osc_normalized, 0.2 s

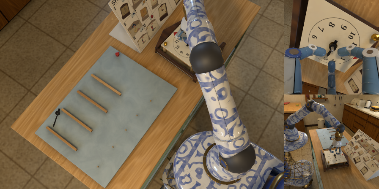R 443 -389 119, -9 -3 -99, 98 -18 -9, 30, tips 0 -23 133, 20 11 133, -20 11 133. Base. Camera 210 278 1213, 22 -28 -93, -82 -57 -3

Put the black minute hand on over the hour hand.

[0.000, 0.000, 0.000, 0.000, 0.000, 0.000, 0.58, 0.000, 0.000, 0.000, 0.000, 0.000, 0.000, 0.000, 0.000, 0.000, 0.001, 0.082, 0.000]
